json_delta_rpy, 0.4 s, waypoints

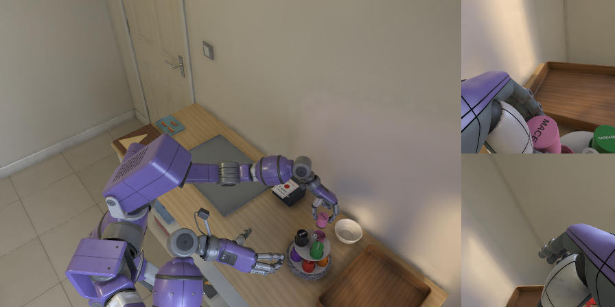R 469 -122 516, 60 63 -49, 74 -67 4, 96, tips 15 -12 123, 21 106 124, 4 106 125, -13 107 122. L 705 189 226, -3 -38 -92, -100 8 0, 36, tips 15 -16 124, 23 -68 125, 6 -68 125, -11 -43 56. Base. Camera 444 -614 1324, -8 72 -69, 100 9 -2

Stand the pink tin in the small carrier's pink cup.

{"right": {"position": {"x": -0.5, "y": 0.3, "z": 0.5}, "rotation": {"roll": 0.1, "pitch": 0.2, "yaw": 0.0}}, "left": {"position": {"x": -0.2, "y": -16.7, "z": -38.7}, "grip": 0.23, "thumb": {"thumb_x": 0.0, "thumb_y": -9.4, "thumb_z": -1.4}, "index": {"index_x": -0.5, "index_y": 3.4, "index_z": -0.8}, "middle": {"middle_x": -0.1, "middle_y": 5.0, "middle_z": -1.7}, "ring": {"ring_x": 0.0, "ring_y": 0.9, "ring_z": 0.0}}, "base": {"forward": -0.4, "left": 0.5, "turn_left": 0.0}}
